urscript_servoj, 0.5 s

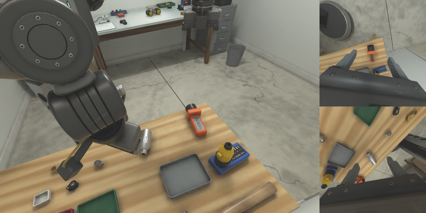R joints 114 32 -126 89 -63 39 52, 536 -261 223, -22 23 -95, -97 -12 20, 80. L joints 122 9 -130 75 -65 39 78, 616 170 301, 0 0 -100, 97 26 0, 90. Torso joints 700. Camera 733 -404 554, -33 63 -70, 91 40 -7
servoj([1.9950, 0.5604, -2.2041, 1.5602, -1.0919, 0.6784, 0.9059]) # right
rq_move(70) # right
servoj([2.1250, 0.1578, -2.2676, 1.3025, -1.1412, 0.6814, 1.3557]) # left
rq_move(46) # left
set_torso([0.700])

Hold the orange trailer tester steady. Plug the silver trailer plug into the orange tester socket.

servoj([1.9487, 0.5717, -2.2173, 1.4857, -1.0177, 0.8234, 0.0379]) # right
servoj([2.0590, 0.0927, -2.2679, 1.2261, -1.1203, 0.6685, 0.7246]) # left
